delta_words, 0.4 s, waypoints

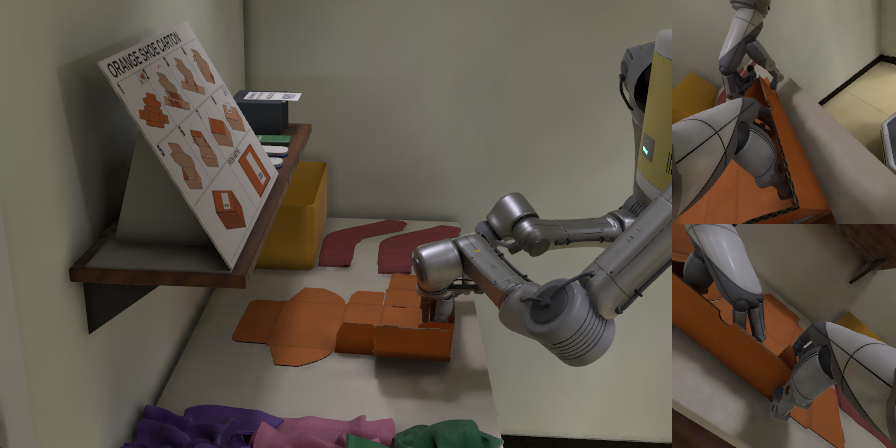R 239 758 1595, -21 98 0, -98 -21 0, 26, tips 15 21 122, 17 80 123, 7 47 80, -11 43 72. L 217 787 1463, -1 100 2, -13 2 -99, 104, tips 9 8 134, 25 -107 135, 6 -117 134, -11 -110 131. Base. Camera 803, 0 35 94, 100 -1 0

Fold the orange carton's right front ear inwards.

R left 2 down 1 near 4 tipaway 0 close 6t501505500i501495500m500500500r500500500 L right 1 down 14 near 4 tipnear 1 tipright 1 close 16t500484503i499507501m500509502r500500500 B500500500
